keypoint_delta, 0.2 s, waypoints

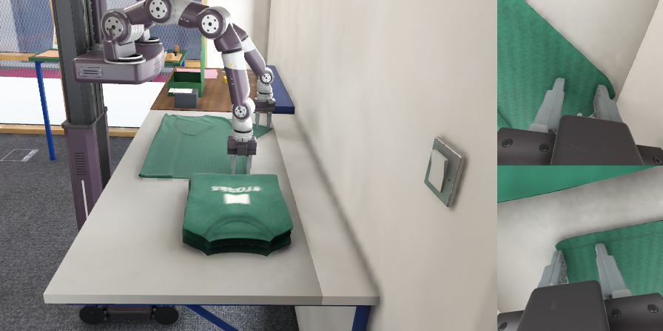R 2 612 1295, 0 100 0, -100 0 -4, 40. L 92 614 1794, 0 100 0, 100 0 4, 40. Base. Camera 632, 2 41 91, 100 -5 0

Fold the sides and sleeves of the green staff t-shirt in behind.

R498503499502500500502501500 L500505500500500501500500501 B501501500
